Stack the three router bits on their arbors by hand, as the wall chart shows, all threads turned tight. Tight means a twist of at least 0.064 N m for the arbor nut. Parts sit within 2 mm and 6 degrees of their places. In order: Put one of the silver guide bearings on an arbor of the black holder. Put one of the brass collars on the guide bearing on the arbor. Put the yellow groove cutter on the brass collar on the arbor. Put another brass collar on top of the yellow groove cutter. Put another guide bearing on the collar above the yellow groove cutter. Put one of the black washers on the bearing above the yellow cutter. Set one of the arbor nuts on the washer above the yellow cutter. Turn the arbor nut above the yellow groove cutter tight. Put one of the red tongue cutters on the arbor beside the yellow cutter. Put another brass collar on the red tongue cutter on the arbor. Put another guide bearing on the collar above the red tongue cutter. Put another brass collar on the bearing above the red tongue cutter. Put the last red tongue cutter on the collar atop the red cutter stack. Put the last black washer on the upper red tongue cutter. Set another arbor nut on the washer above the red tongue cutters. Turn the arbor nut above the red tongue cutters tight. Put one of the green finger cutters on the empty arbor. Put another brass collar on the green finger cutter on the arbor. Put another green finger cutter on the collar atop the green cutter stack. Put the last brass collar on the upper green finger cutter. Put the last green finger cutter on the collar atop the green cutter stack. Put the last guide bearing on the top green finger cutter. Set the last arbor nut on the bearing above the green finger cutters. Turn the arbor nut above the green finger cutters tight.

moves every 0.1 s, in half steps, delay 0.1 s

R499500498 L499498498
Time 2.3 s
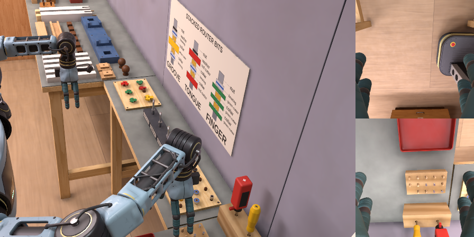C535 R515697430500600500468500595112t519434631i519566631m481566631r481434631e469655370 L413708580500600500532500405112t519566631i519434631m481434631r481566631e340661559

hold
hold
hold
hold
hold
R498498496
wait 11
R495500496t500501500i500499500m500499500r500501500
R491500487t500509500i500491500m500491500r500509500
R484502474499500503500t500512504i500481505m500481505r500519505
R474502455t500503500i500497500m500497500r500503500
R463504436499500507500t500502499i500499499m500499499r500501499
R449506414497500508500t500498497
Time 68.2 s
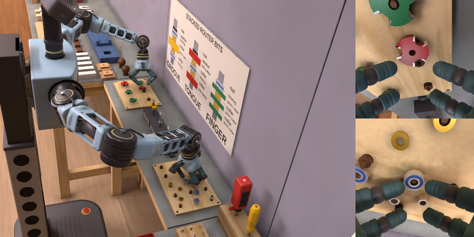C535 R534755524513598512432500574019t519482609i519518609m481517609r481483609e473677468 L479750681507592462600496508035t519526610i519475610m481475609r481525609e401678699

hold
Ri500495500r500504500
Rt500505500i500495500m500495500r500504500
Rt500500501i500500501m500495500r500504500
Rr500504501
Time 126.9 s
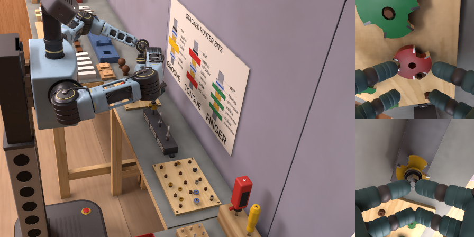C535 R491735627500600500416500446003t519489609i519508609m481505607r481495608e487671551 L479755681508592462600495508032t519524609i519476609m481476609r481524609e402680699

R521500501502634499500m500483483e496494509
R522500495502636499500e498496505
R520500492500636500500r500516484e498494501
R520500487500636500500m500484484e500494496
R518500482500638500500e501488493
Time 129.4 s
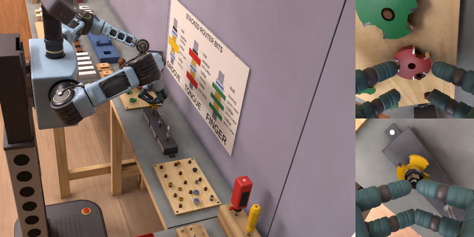C535 R493735618501600500595500469004t519489609i519509610m481505607r481495607e485655545 L479755681508592462600495508032t519524609i519476609m481476609r481524609e402680699

Rt500504497i500493495m500495496r500505496
Rt500499500i500501500m500501500r500499500 Lt500495500i500505500m500505500r500495500
Rt500496500i500503500m500503500r500497500 Li500499500m500505500r500495500
Rt500494500i500506500m500505500r500495500 Lt500501500i500499500m500505500r500495500
Rt500496500i500507500m500507501r500493501 Lt500499499i500503499m500502499r500498499
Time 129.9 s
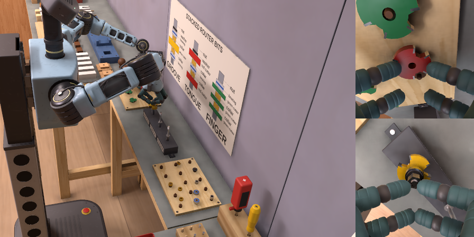C535 R492735618500600500595500469009t519486609i519512610m481508607r481492607e485655545 L479755681508592462600495508024t519519609i519478609m481483609r481517609e402680699

Ri500504499m500507501 Lt500496498i500507497m500504497r500496497
Rm500505501r500495501 Li500506498m500502498r500498498
Rm500503501r500497501 Li500506497m500502498r500498498
Ri500499500
hold
Lm500501500r500499500
Lt500496498i500506497
hold
Li500507497
R498490496 L498494496m500501500r500499500
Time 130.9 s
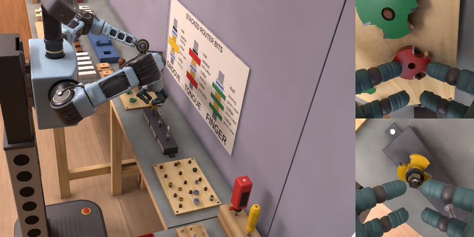C535 R492735618500600500595500469014t519484609i519515609m481515609r481485609e485656545 L479755681508592462600495508023t519519609i519480609m481487606r481513606e402680699

R500476496500498500500 L498486496t500495498
R502466483498490501500 L501472488m500501499r500499499
R509468464498478501500 L505458475500498500500
R516478435498458501500 L513450451503496501500
R527490408496440500500e520492425 L522448421505494502500e524476494
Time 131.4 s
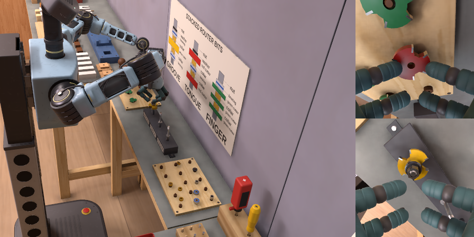C535 R493730615500600500597500477014t519484609i519515609m481515609r481485609e486653540 L479751679508592462600495508022t519518609i519480609m481488606r481512606e401678699

R535500381494420501500e520494404 L532450391508494503500e541470488
R543504361493404499500e518500387 L537448371509492504500e558464481
R546508348492394497500e513506372 L539446358511492503500t500495497i500509495m500501500r500499500
R548508345492388497500e503512366 L541442353511490503500
R546510344491386496500e493518364 L540442351511490503500i500510494m500502499r500498499
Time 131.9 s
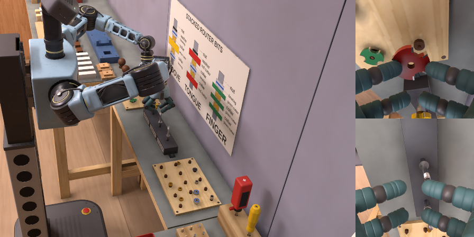C535 R502731589503600497592499540014t519484609i519515609m481515609r481485609e490653515 L487740655507595469599497513022t519518609i519480609m481488606r481512606e414670695

R545512347491386496500e481524363 L540442351508490503500t500494496
R542520350492386493500e471532364 L541448348508490503500
R539532354494388492500e460544365 L543456347509490504500
R535542358496388493500e450562368 L543470347509490504500
R531546360496390493500e438578370 L542478350509490504500
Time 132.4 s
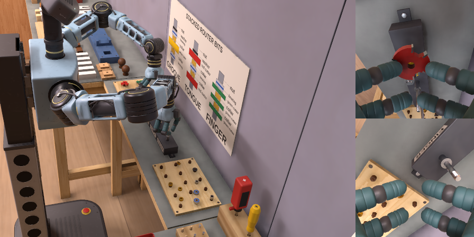C535 R512735557510599498532499595014t519484609i519515609m481515609r481485609e483661484 L496729623506597477598499521022t519518609i519480609m481490605r481510605e435661679

R528548362498392492500e425588381 L538488364508492503500
R526548363497394490500 L532492382506494504500
R520544373498402492500 L522500412505494502500
R517540388498414492500 L515512443
R512536413499432494500 L507516470
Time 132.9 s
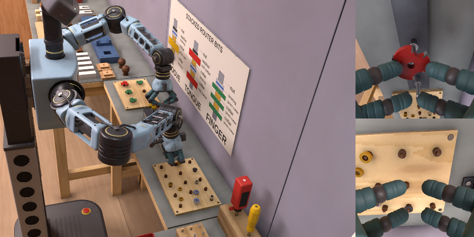C535 R518745526513599509451499587014t519484609i519515609m481515609r481485609e465677462 L504728596504599484596500526022t519518609i519480609m481490605r481510605e449659659

R507534440500452496500
R502528465499472498500 L499504498
R501516484
hold
hold
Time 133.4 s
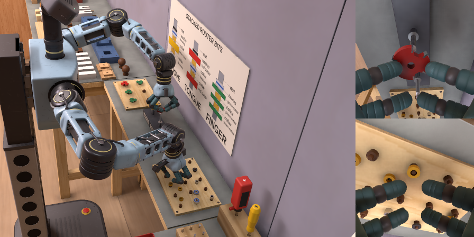C535 R519751518513598512432500574014t519484609i519515609m481515609r481485609e460680459 L505729594505598483596500527022t519518609i519480609m481490605r481510605e450660657

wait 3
R496498502 L497498504
R496498505
L496500505
R497498504
hold
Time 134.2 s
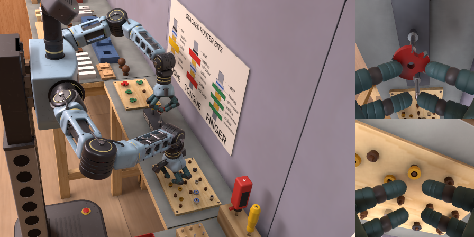C535 R519751519513599512433500574014t519484609i519515609m481515609r481485609e460680459 L505730595505598483596500527022t519518609i519480609m481490605r481510605e449660658

L498498501
hold
L498498501
L499504503510500497500
L499512503519500497500
L499512503519500497500
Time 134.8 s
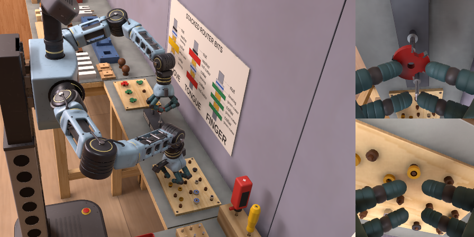C535 R519751519513599512433500574014t519484609i519515609m481515609r481485609e460680459 L505730595505599488596498526022t519518609i519480609m481490605r481510605e450659656

L496510502
L496510502504508498500
L494512501502520499500
L494512501500526500500
L493510499500528500500
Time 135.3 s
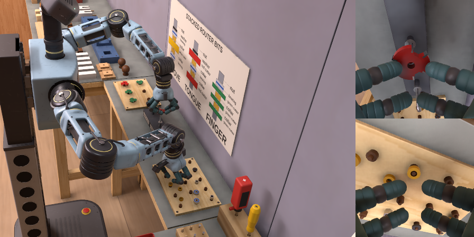C535 R519751519513599512433500574014t519484609i519515609m481515609r481485609e460680459 L505733595505600492598496518022t519518609i519480609m481490605r481510605e451660654

hold
L496502500499510498500
hold
hold
hold
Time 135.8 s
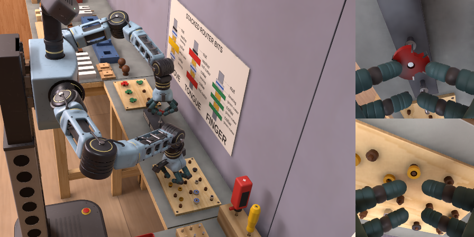C535 R519751519513599512433500574014t519484609i519515609m481515609r481485609e460680459 L504734595505599491599496510022t519518609i519480609m481490605r481510605e451661654

L494504501500516500500
L491508500500532500500
L489512501500554500500
L487512502500568500500
L486510503500570500500
L486510503500562500500
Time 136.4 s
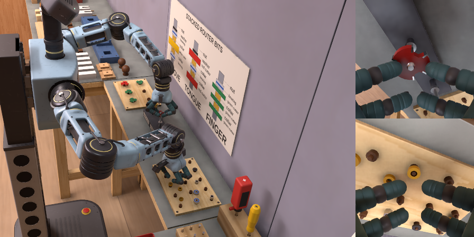C535 R519751519513599512433500574014t519484609i519515609m481515609r481485609e460680459 L503736595502599490597496478022t519518609i519480609m481490605r481510605e451664656

L490512503500542500500
hold
hold
hold
hold
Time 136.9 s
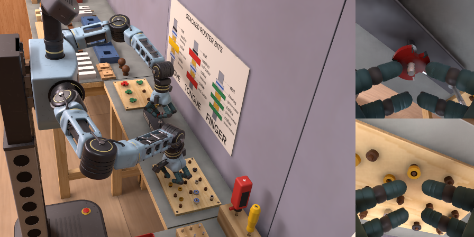C535 R519751519513599512433500574014t519484609i519515609m481515609r481485609e460680459 L501738595500600490589496455022t519518609i519480609m481490605r481510605e452666656

R498510501 L496510502500504500500
R498522501 L496522502500508500500
R498528501 L496532502500510500500
R498524501 L496532502500512500500
R496514502 L495528503500512500500t500495497
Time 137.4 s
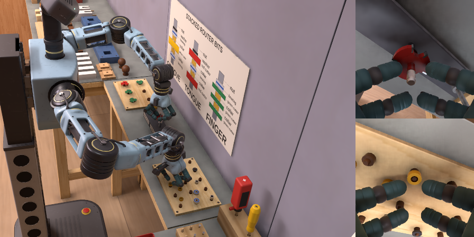C535 R519755519513599512432500574014t519484609i519515609m481515609r481485609e461680459 L501742595499600490587496451022t519518609i519480609m481490605r481510605e452668656

L495520503500512500500
L496512502
hold
hold
hold
